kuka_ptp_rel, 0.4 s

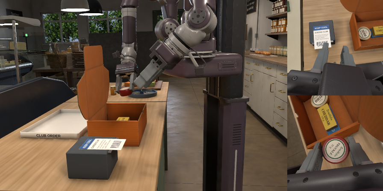R joints -2 -4 70 112 111 37 16, 296 -54 143, 21 57 -80, 84 -52 -15, 57. L joints 70 17 22 127 -108 -48 8, 293 377 239, 64 -30 -71, -53 -84 -13, 30. Torso joints 777. Base. Camera 421 1082 351, -18 -96 -21, -98 19 -3

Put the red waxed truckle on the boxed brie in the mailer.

R: PTP_REL {A1 -19.39, A2 3.24, A3 4.17, A4 -13.41, A5 11.72, A6 0.26, A7 -3.51}
R: GRIP(55.0)
L: PTP_REL {A1 0.04, A2 0.71, A3 -1.05, A4 0.65, A5 0.25, A6 0.08, A7 -0.42}
